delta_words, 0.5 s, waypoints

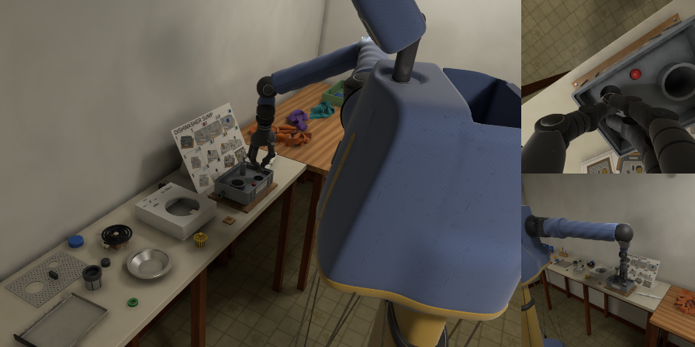R 75 981 1730, 0 100 7, -91 3 -41, 0, tips 0 -11 177, 15 10 178, -15 8 177. Base. Camera 1108, 4 51 86, 100 -8 0

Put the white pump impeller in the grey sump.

R left 1 down 19 away 2 tipnear 2 tipleft 1t500504498i500495498m500497499 B500500500
